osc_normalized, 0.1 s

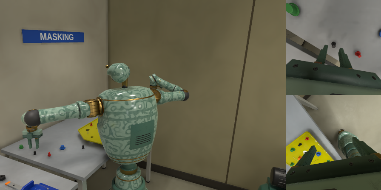R 284 -429 242, -1 0 -100, -98 -18 1, 110. L 354 528 59, 0 0 -100, -58 -81 0, 34. Base. Camera -1124 742 794, 77 -58 -26, -59 -80 3

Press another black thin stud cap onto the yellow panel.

[0.000, 0.000, 0.000, 0.000, 0.000, 0.000, -1.00, -0.002, -0.002, -0.053, 0.000, 0.000, 0.000, 0.39, 0.000, 0.000, 0.000]
